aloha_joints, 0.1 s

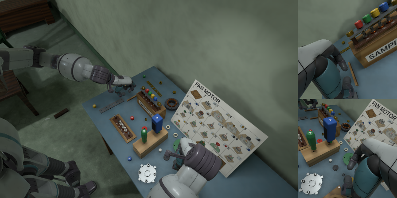R joints 22 43 0 109 69 -97 -12, 534 -360 202, -30 7 -95, 77 61 -20, 8, tips 24 38 133, 26 78 136, 9 54 92. L joints 39 48 -56 121 17 -78 65, 572 169 89, 3 1 -100, -100 -6 -3, 8, tips 24 -38 133, 26 -78 136, 9 -54 93. Torso joints 565. Base. Camera 287 -554 999, 32 53 -79, 84 -55 -2
[0.676, 0.836, -0.985, 2.106, 0.290, -1.359, 1.142, 0.07, 0.024, -0.038, 0.133, 0.026, -0.078, 0.136, 0.009, -0.054, 0.093, 0.384, 0.743, 0.007, 1.904, 1.202, -1.701, -0.204, 0.06, 0.024, 0.038, 0.133, 0.026, 0.078, 0.136, 0.009, 0.054, 0.092, 0.565, 0.000, 0.000, 0.000]

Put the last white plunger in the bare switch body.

[0.698, 0.878, -0.960, 2.004, 0.364, -1.239, 1.084, 0.07, 0.024, -0.038, 0.133, 0.026, -0.078, 0.136, 0.009, -0.054, 0.093, 0.386, 0.743, 0.007, 1.905, 1.203, -1.703, -0.203, 0.06, 0.024, 0.038, 0.133, 0.027, 0.078, 0.136, 0.009, 0.054, 0.092, 0.564, 0.000, 0.000, 0.000]
